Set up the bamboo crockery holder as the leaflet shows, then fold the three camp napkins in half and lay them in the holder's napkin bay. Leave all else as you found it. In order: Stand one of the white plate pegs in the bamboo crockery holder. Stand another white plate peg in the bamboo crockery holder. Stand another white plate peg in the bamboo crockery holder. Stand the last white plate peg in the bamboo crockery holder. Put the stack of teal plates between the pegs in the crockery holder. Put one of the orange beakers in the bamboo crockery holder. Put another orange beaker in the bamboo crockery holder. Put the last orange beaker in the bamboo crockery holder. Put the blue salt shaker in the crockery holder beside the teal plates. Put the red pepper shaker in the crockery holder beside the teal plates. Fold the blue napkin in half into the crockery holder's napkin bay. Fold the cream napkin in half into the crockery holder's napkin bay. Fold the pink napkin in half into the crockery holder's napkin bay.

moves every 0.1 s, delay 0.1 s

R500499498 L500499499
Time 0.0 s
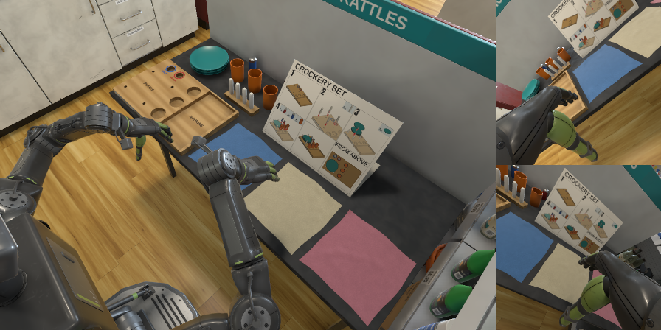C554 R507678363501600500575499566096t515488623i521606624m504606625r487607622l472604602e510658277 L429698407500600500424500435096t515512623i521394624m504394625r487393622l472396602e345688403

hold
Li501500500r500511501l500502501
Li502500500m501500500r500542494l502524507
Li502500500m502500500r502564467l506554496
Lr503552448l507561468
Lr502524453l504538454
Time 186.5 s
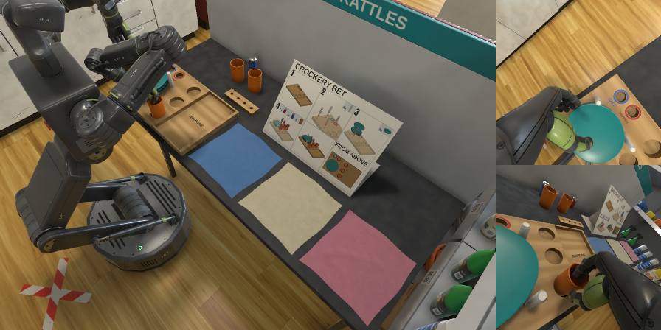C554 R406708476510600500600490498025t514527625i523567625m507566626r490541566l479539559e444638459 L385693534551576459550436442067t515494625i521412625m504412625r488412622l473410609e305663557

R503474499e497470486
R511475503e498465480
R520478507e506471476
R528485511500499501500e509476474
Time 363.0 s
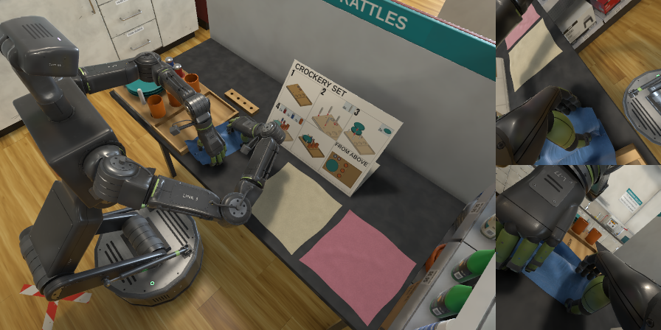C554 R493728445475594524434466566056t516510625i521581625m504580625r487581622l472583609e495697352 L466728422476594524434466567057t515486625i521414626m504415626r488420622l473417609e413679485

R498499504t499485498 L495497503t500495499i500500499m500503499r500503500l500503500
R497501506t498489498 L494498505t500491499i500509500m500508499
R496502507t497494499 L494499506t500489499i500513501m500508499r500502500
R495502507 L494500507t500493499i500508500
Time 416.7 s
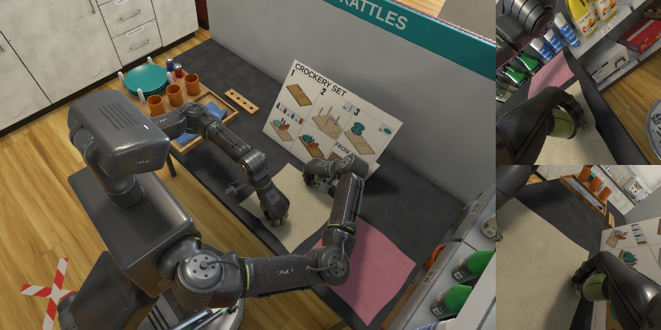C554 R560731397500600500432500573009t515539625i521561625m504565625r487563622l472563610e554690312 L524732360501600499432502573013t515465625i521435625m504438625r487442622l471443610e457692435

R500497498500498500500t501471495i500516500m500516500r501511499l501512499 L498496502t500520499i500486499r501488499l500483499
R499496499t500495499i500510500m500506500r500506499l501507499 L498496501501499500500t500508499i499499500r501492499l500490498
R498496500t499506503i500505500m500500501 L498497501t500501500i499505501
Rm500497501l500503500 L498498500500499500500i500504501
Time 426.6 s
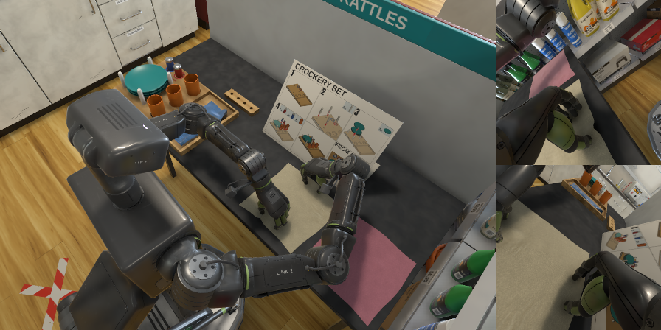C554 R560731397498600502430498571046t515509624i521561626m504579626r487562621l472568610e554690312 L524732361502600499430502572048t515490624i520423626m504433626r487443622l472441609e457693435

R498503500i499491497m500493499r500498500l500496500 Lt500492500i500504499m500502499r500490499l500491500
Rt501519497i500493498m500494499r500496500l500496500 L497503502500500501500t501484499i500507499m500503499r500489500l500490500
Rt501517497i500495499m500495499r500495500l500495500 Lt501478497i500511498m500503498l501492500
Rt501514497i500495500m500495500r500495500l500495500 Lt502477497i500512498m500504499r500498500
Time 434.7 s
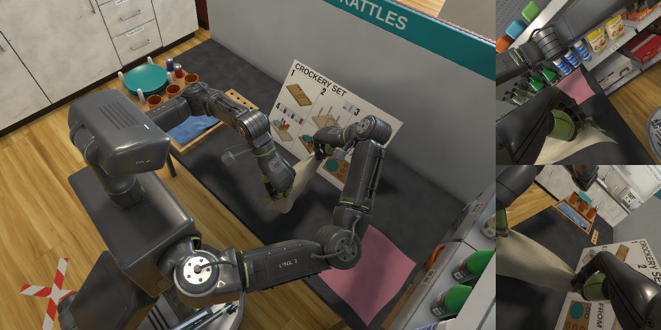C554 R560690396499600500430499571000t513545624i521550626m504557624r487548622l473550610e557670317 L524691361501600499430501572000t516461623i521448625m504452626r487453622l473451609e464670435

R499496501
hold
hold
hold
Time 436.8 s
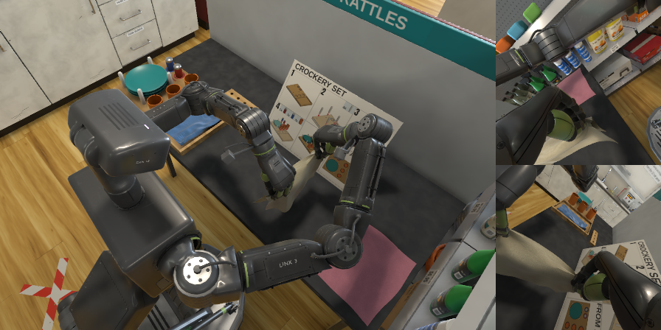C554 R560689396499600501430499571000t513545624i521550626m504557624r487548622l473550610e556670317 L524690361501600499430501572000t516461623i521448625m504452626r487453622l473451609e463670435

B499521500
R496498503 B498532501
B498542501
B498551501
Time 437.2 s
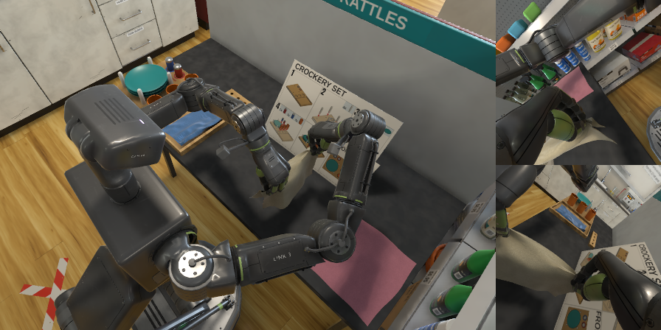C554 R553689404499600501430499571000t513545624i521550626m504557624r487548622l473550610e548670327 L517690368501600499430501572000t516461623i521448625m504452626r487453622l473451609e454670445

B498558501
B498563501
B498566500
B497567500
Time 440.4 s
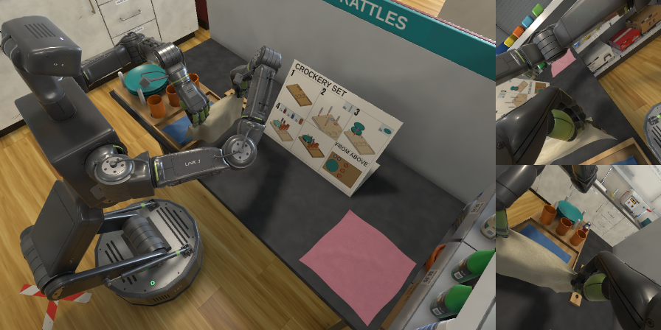C554 R494690465499600500429499571000t513545624i521550626m504557624r487548622l473550610e497671385 L458690430501600499430502571000t516461623i521448625m504452626r487453622l473451609e396672504

R477501521 L477501520
R477501521 L477501520
R478500520 L477501520
R478500520 L477501520
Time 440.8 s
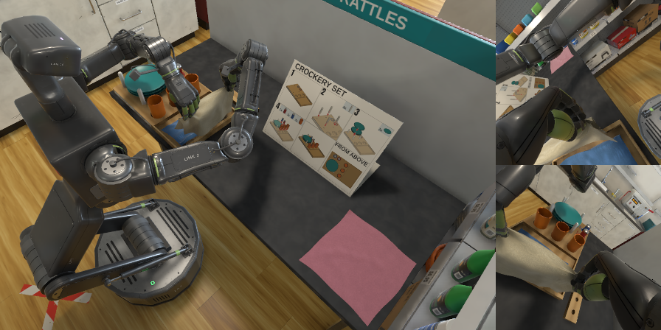C554 R484690474500600500429500571000t513545624i521550626m504557624r487548622l473550610e494671392 L449691438501600500430501571000t516461623i521449625m504452626r487453622l473451609e386674510

R478500520e492495517 L478500519
R478501521 L478501519
R479501520 L478501520
R479501520 L478501520
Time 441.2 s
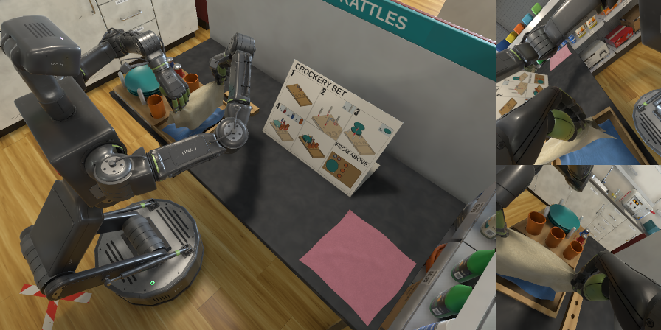C554 R475691483500600500429500571000t513545624i521550626m504557624r487548622l473550610e489670400 L439692447501600500430501571000t516461623i521449625m504452626r487453622l473451609e374676515

R479501520 L478501520
R479502521 L479502520
R479502521 L479503520
R479503520 L479504519
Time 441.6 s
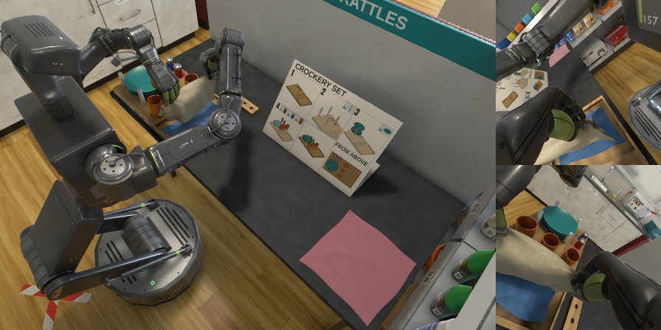C554 R466692492500600500429500571000t513545624i521550626m504557624r487548622l473550610e483669408 L430693456501600500430501571000t516461623i521449625m504452626r487453622l473451609e360677517

R480504519 L479504519
R483504516 L482503516
R486503513e490492511 L486503513
R490502510e493489508 L490502509
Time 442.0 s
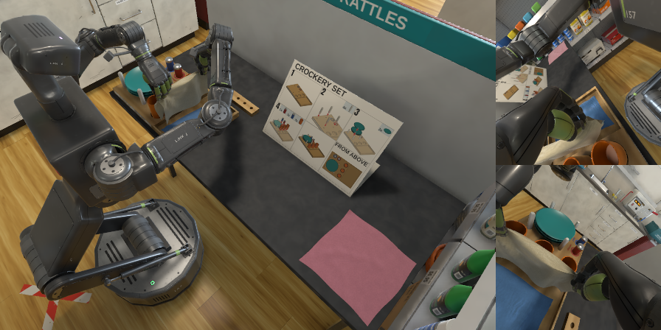C554 R457694500500600500429500571000t513545624i521550626m504557624r487548622l473550610e478667414 L422695465501600500430501571000t516460623i521450624m504452626r487453622l473451609e347678518

R493501506 L493501506e486497500
R496500502 L496501502
hold
L500499499
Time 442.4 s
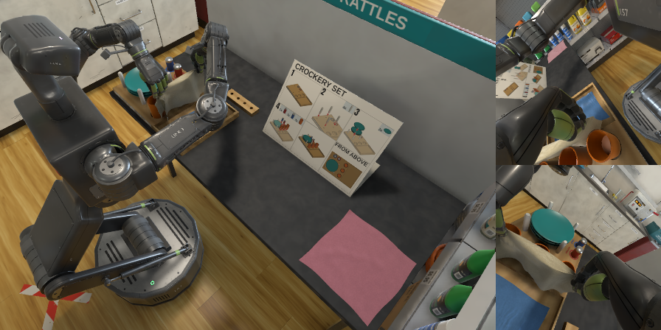C554 R455695503500600500429500571000t513545624i521550626m504557624r487548622l473550610e476666416 L419696467500600500430501571000t516460623i521450624m504452626r487453622l473451609e343678518

hold
hold
hold
R500499498 L500499498
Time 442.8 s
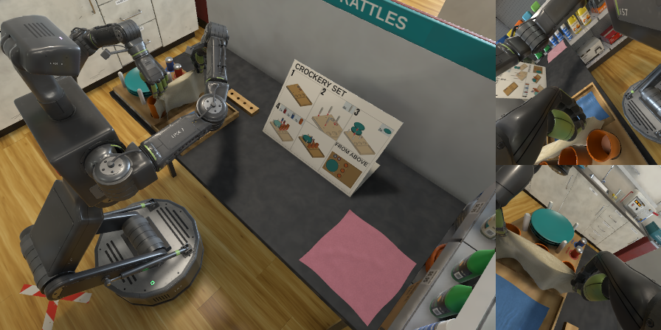C554 R455695503500600500429500571000t513545624i521550626m504557624r487548622l473550610e476666416 L419696467500600500430500571000t516460623i521450624m504452626r487453622l473451609e343678518

R501499497 L501498497
hold
hold
L499499498500499500500
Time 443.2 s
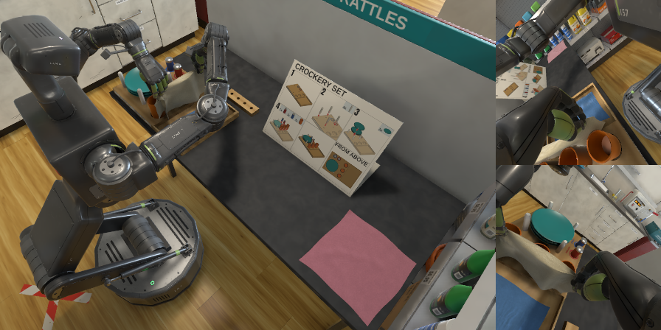C554 R455695503500600500429500571000t513545624i521550626m504557624r487548622l473550610e477666415 L419696467500600500430500571000t516460623i521450624m504452626r487453622l473451609e344678518

hold
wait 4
L500499499
hold
hold
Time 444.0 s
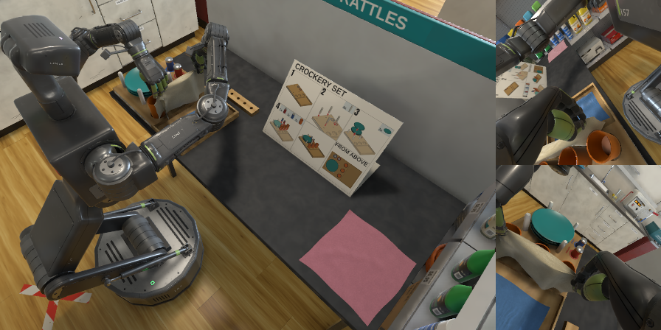C554 R455695503500600500429500571000t512545624i521550626m504557624r487548622l473550610e477666415 L419696467500600500429500570000t516460623i521450624m504452626r487453622l473451609e343678518

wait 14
R501499497 L501500497
R503500495 L503501495
R505501493 L505503493
R506503493 L506504492
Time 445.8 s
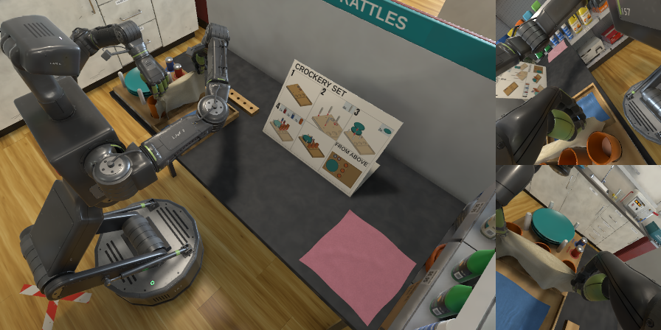C554 R456695502500600500429500571000t512545624i521550626m504557624r487548622l473550610e477666415 L420696466500600500429500570000t516460623i521450624m504452626r487453622l473451609e344678518

R506506492499500499500 L506508492
R506510492 L506511493501499500500
R506512492500500500500 L506512493
R507512492 L506512492501500501500
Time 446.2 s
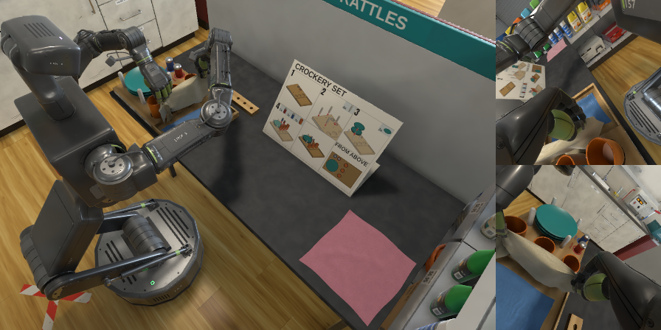C554 R459700499500600499429501571000t512545624i521550626m504557624r487548622l473550610e480670411 L423701463500600500429500570000t516460623i521450624m504452626r487453622l473451609e348680518

R508510491501500501500 L507511491
R508509490 L508509490
R509508489501500501500 L509507489501500500500
R509506488 L510506488501500501500
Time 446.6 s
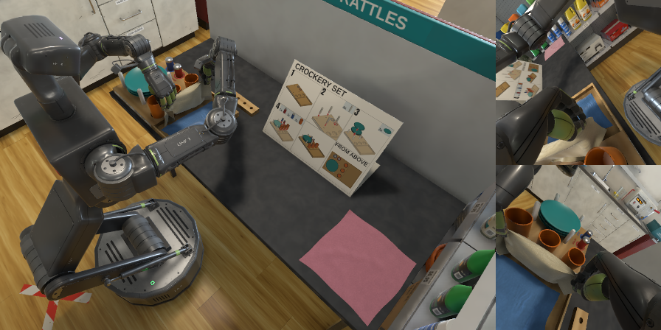C554 R463704495499600501429499571000t512545624i521550626m504557624r487548622l473550610e484674407 L427705460499600501429498570000t516460623i521450624m504452626r487453622l473451609e354683517

R510506488501500501500 L510507488501500501500
R510506488501500501500 L510507489501500501500
R509507489502500501500 L509507489502500501500
R509508489502500502500 L509507489502500501500
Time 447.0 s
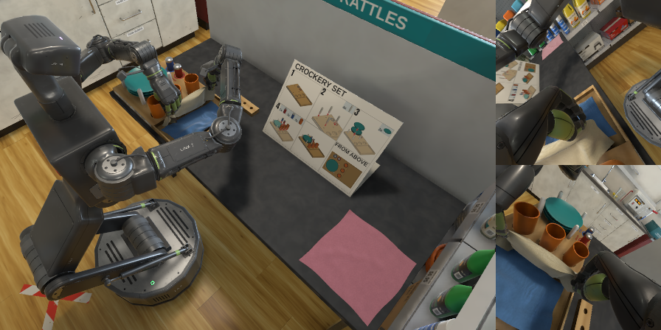C554 R467708491498600503429497571000t512545624i521550626m504557624r487548622l473550610e487677402 L431709455497600503429496570000t516460623i521450624m504452626r487453622l473451609e361685516

R509508489 L509508490502500501500
R509509489501500502500 L509509490502500502500
R509509490502500502500e506506488 L508510490
R508510490502500502500 L508510490502500501500
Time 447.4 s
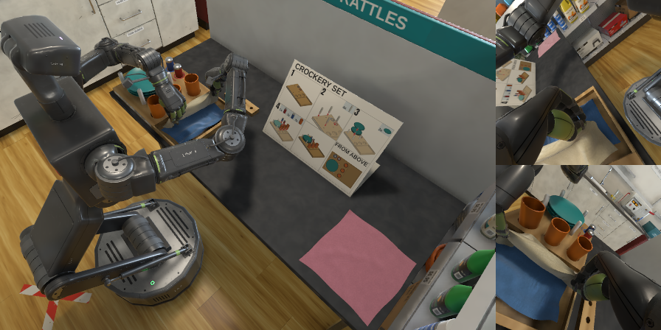C554 R471712487495600505429493570000t512545624i521550626m504557624r487548622l473550610e490681397 L435713451495600505429492570000t516460623i521450624m504452626r487453622l473451609e368686514

R508510490502500501500 L508510490502500502500
R508510490502500501500 L508509491
R507510491502500502500 L508510491502500501500
R507510491 L507511491502499501500
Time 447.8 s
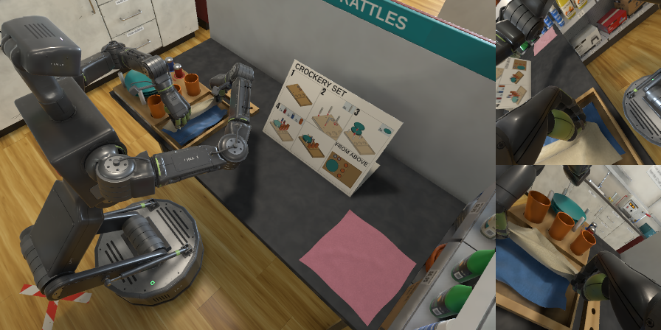C554 R474717483493599508430489570000t512545624i521550626m504557624r487548622l473550610e492685392 L439718448492599508429489570000t516460623i521450624m504452626r487453622l473451609e374688512

R506509492501500501500 L506509492502500501500
R505507494501500501500 L505507494501500501500
R503505495501500501500 L503505496501500501500
R502504496501500501500 L502504497
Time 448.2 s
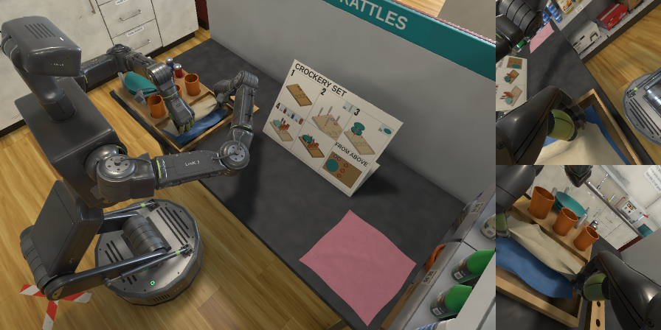C554 R477720481491599509430487570000t512545624i520550626m504557624r487548622l473550610e492687389 L441721446490599510429486570000t516460623i521450624m504452626r487453622l473451609e378690510

hold
hold
L499499499
hold
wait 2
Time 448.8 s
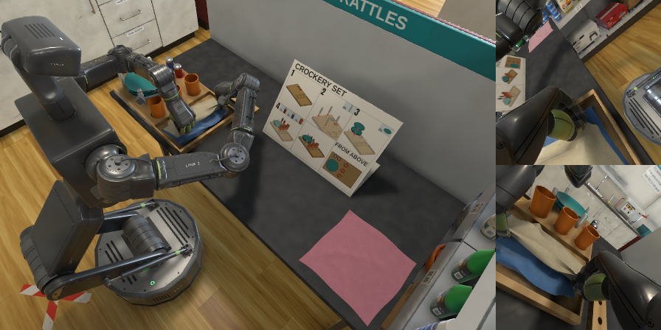C554 R477721481490599509430487570000t512545624i520550626m504557624r487548622l473550610e492688388 L441722445490599510430486570000t516460623i521450624m504452626r487453622l473451609e379690509

R499499500
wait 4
R500500499 L500500499
R501500498 L501501498
R501501498
R501501498 L501501497
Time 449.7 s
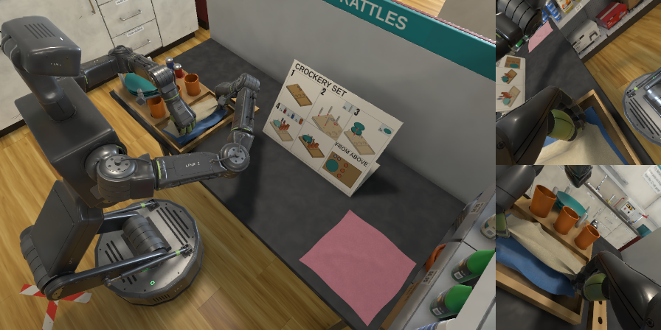C554 R478721480490599509430487570000t512545624i520550626m504557624r487548622l473550610e492688388 L442723445490599510430486570000t516460623i521450624m504452626r487453622l473451609e379690509

R501501497 L501501497
R502501497 L501501497
R501501498 L501500498
R501501498 L500500498
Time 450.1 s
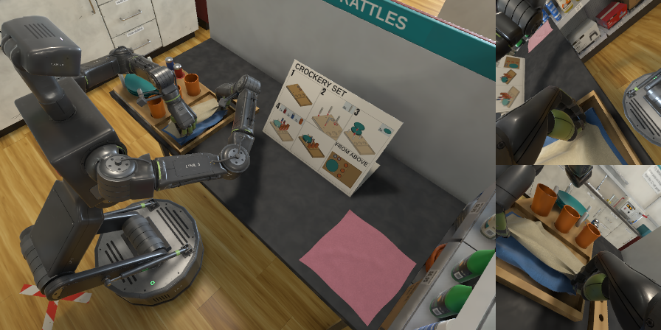C554 R478722480490599510430487570000t512545624i520550626m504557624r487548622l473550610e492689387 L443723444490599510429486569000t516460623i521450624m504452626r487453622l473451609e380691509

L500500498
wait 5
L499499500
hold
hold
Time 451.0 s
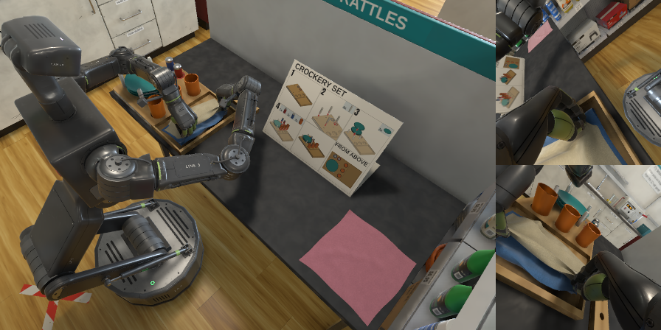C554 R479723479490599509430487570000t512545624i520550626m504557624r487548622l473550610e492689387 L443724444490599510430486570000t516460623i521450624m504452626r487453622l473451609e380691509

hold
Rt504513494i500490496m500499499r500502500l499501500 Lt500490496i499504498m501504497r500498500l499499500
Rt503502498i501502500m500502500r500508501l500505500 L499499499500501500500t499499499i500496500m500496499r500493500l499495500
Rt503489500i500510500m500506501r500511500l499512500 Lt499508501i500489501m500487499r499481502l498486501
Rt502484501i500510500m500507501r500514500l500514500 Lt499512502i500487501m500489500r500487500l500485500
Ri500512500m500505501 Lt499512502m500488500r501493499
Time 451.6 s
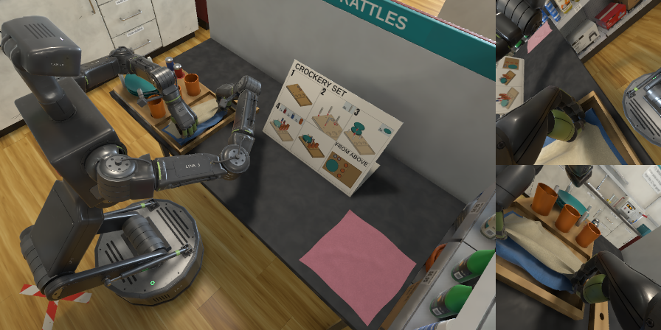C554 R479723479491599509430487570008t515537623i521557625m504563625r487559622l472561610e492689387 L443724444490599510430486570009t515465623i521441625m504442625r487439623l471439610e380691509

Ri500508500r500507500l501507500 Lt500506501r501496499l501494499
hold
Rr500501500 Lr500497500
R500499499
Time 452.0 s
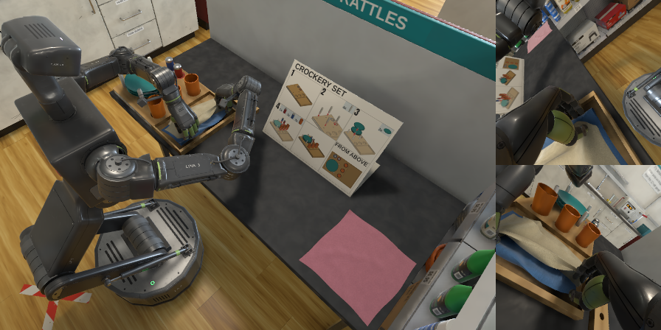C554 R479723479490599509430487570021t515529624i521565625m504565625r487565622l473567610e492689387 L443724444490599510430486570021t515471624i521436625m504436625r488435622l472433609e380691508

R500499498 L500500499
R500499498501501501500
R500499498 L500499498
R500499498500500500500 L501499498
R500499498 L501499498
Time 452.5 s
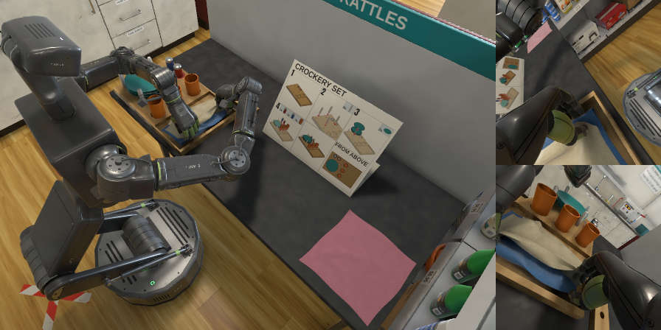C554 R479723479490599510430485570021t515529624i521565625m504565625r487565622l473567610e493689386 L443724443490599510430486570021t515471624i521436625m504435625r488435622l472433609e381691508

hold
R500499498 L500499499
L500499498
R500499499
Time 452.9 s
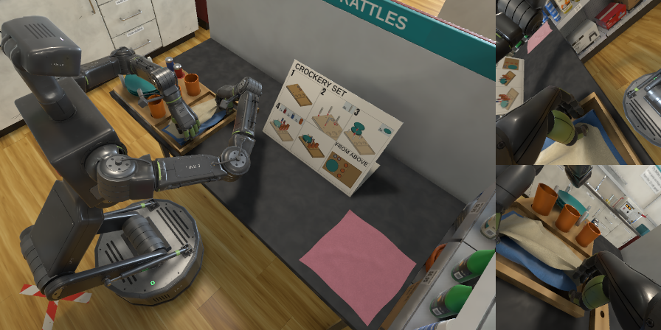C554 R479723478490599510430486570021t515529624i521565625m504565625r487565622l473567610e493689386 L444724443490599510430486570021t515471624i521436625m504435625r488435622l472433609e381691508

L500499499
hold
hold
hold
R500497498t500488500i500512500m500512500r500510500l500511500 L500497499499500499500t500512500i500488500m500488500r500490500l500487500
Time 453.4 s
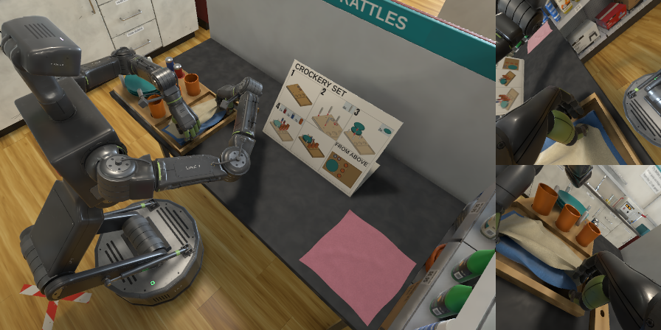C554 R480723478490599510430486570021t515529624i521565625m504565625r487565622l473567610e493689386 L444724443490599510430486570021t515471624i521436625m504435625r488435622l472433609e382691508

R501494497t500487500i500513500m500513500 L501494497t500513500i500487500m500487500
R503490496499500499500r500511500l500511499 L502491496r500490500l501489500
R504488495 L503489495499500499500r500494500
R505486494498500498500 L505486494498500498500
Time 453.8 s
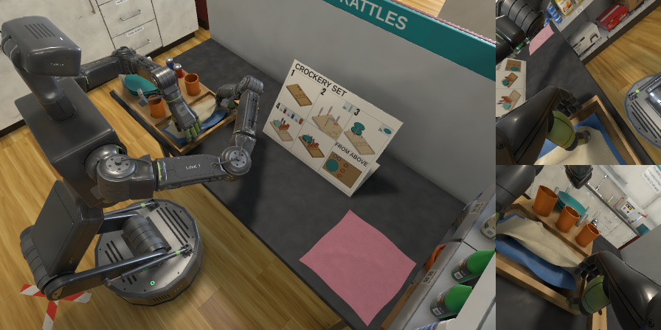C554 R481720477491599509430487570046t515517624i521577625m504578625r487577622l473580609e494688385 L445721441491599508430488570046t515484624i521423625m504423625r488423622l473420609e383690507

R505484493498500498500 L506483493498500498500
R505482493498500498500 L506482493498500498500
R506482493498500498500 L505482493498500498500
R505481494498500498500 L505482494498500498500
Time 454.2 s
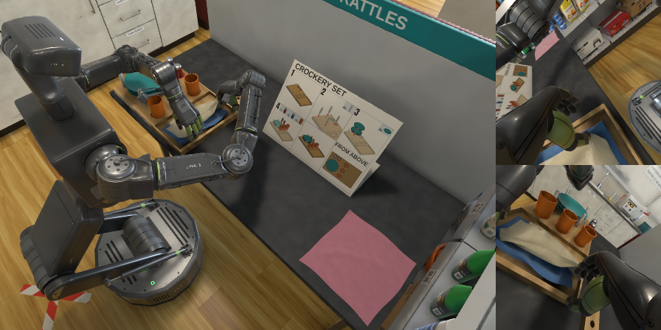C554 R484713474494600506430491571047t515516624i521578625m504578625r487578622l473581609e495683384 L448713438494600505430492571047t515484624i521423625m504423625r488422622l473420609e386687507

R505482494498500498500 L504482494498500498500
R504481494498500498500e503485500 L504482494498500498500
R504482494498500498500 L504482495498500498500
R503483495498500498500 L504484496499500498500
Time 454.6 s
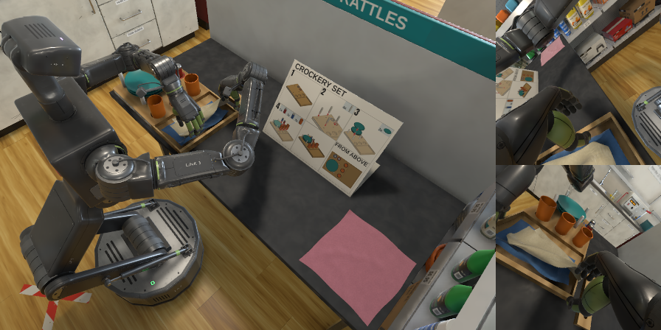C554 R486705472497600503429495571047t515516624i521578625m504578625r487578622l473581609e496678384 L450706436497600502430496571047t515484624i521423625m504423625r488422622l473420609e389684506

R503486496 L503487496499500498500
R502489498499500499500 L502490496499500499500
R501492498 L501492497
hold
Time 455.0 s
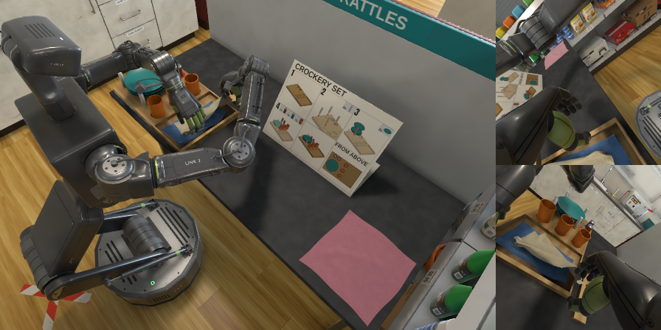C554 R488701470498600502429498571047t515516624i521578625m504578625r487578622l473581609e497675384 L452702435498600501430498571047t515484624i521423625m504423625r488422622l473420609e391682505

L499498500
hold
hold
hold
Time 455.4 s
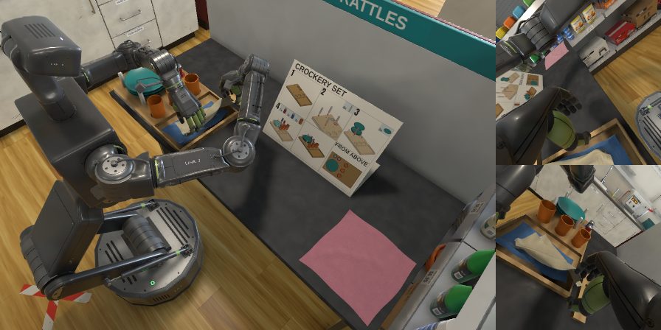C554 R488701470498600502429498571047t515516624i521578625m504578625r487578622l473581609e497675384 L452701435498600501430498571047t515484624i521423625m504423625r488422622l473420609e391682505

hold
hold
hold
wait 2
R499500499t500504500i500496500m500496500r500496500l500495500 L499501501t500495500i500503500m500503500r500504500l500503500
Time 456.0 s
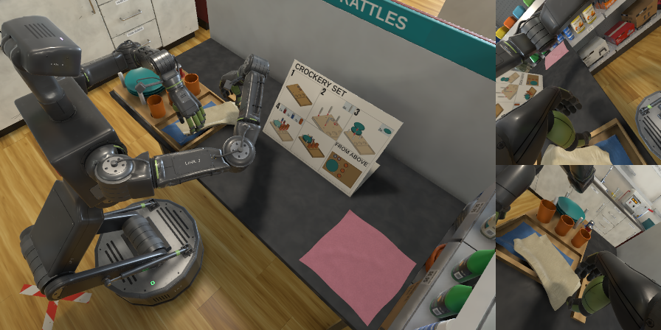C554 R488701470498600502429498571047t515516624i521578625m504578625r487578622l473581609e497675384 L452702435498600501430498571047t515484624i521423625m504423625r488422622l473420609e391682505

R499501499500502500500t500505500i500495500m500495500r500495500l500494500 L498502503t500494500i500505500m500505500r500505500l500510500
R499503499500503500500t500505500i500495500m500495500r500495500l500494500 L497504505499501499500r500505500
R499505498499504499500t500504500i500495500m500495500r500496500l500496500 L497505507499502499500t500496500i500505500m500505500r500505500l500504500
R499507498499505499500t500501500i500499500m500499500r500497500 L497507509t500496500i500505500m500504500r500505500l500502500
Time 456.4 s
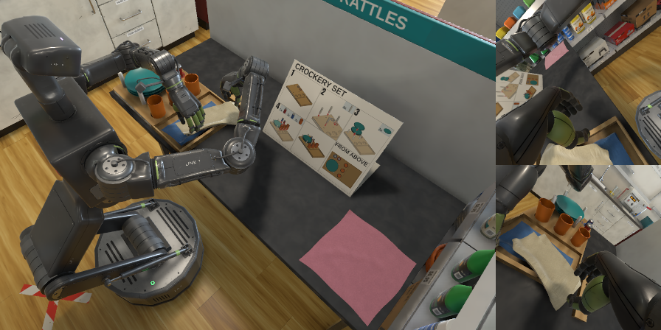C554 R488702470498600502432498573037t515521624i521573625m504573625r487573622l473574609e497675383 L451703436499600500430499572037t515479624i521427625m504427625r488427622l473429609e390683506

R499507498500506500500t500504500i500497500m500499500 L497509510500502500500m500504500r500504500
R500508498500506500500t500502500i500499500m500499500 L496510510500503500500t500499500i500501500m501500500e489503505
R499508497500506500500t500505499i499496499m500498499 L496509511t500493499i500503500m500502500
R499508497500506499500t500499500i500499500m501500500 L496509511500502499500t500497500i500502500m500501500
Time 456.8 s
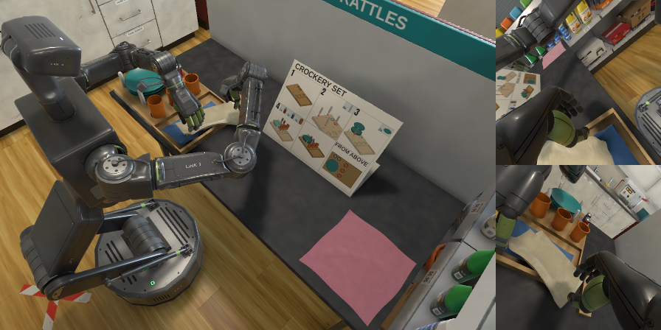C554 R488706469499600501439499579031t515524624i521569625m504570625r487570622l473573609e498678380 L450708441499600500433499574029t516475624i521432625m504431625r488431622l473430609e384686508

R500508498499506499500t500499500i500501500m500499500 L496510511499502499500t500492498i500505499m500503499
R499508498499506500500m500500501 L497509511499502500500t499502500i500499500m500501500
R499508498500506500500i500501500 L497509511500502500500
R499507498500505500500 L497508509500502500500m500499501
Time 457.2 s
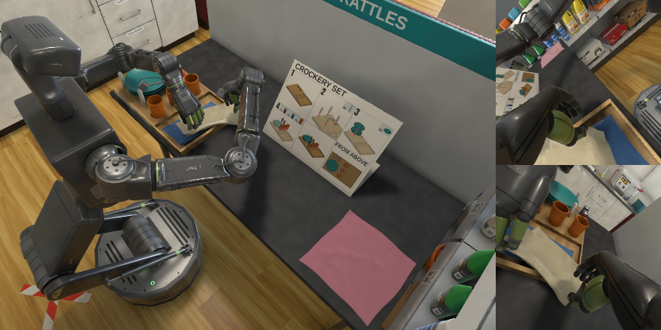C554 R488710468499600500446500584032t515523624i521570625m504570626r487570622l473573609e498680377 L449712446500600500435500576024t515472624i521433625m504433625r488431622l473430609e379689510

R500505498500504499500 L497507507500502500500t500502501
R499503498500503499500 L498505505
R499502499500502500500 L498503504500501499500
hold
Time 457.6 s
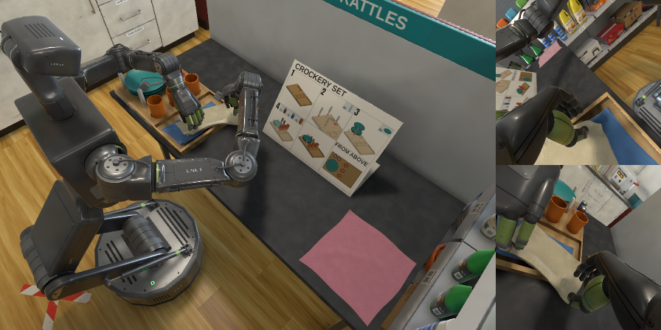C554 R488712468500600500451500587032t515523624i521570625m504570626r487570622l473573609e498681375 L448715449500600499437501577027t515474624i521432625m504432625r488431622l473430609e376690510

R499500500500501500500
R499499499
hold
hold
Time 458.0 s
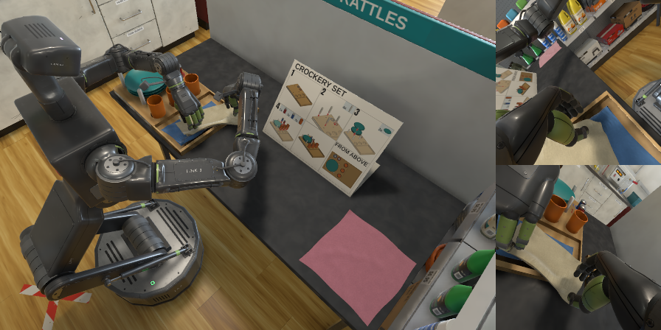C554 R488712468500600500451500587032t515523624i521570625m504570626r487570622l473573609e498681375 L448715449501600499437501577027t515474625i521432625m504432625r488431622l473430609e376690510

Lt500504501i500494502m500498501r500501499
Lt500516502i501486502m500488502r500512493l501506498
Lt500526501i502472501m501481503r501526476l505523488
Lt501530498i502471498m502468499r502527455l507532469
Lm502475498r502516457l505522459
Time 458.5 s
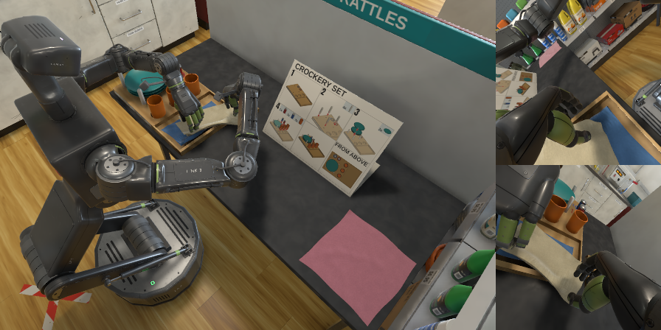C554 R488712468500600500451500587032t515523624i521570625m504570626r487570622l473573609e498681375 L448715449501600499437501577054t515488627i522417628m504421628r489445613l474439606e376690510

Lt500514497i501489497m501482497r500502472l501509466
Lr500497490l500499483
Lr500499496l501500495
Lt500491501i500507501m500506500r501500497l500500496
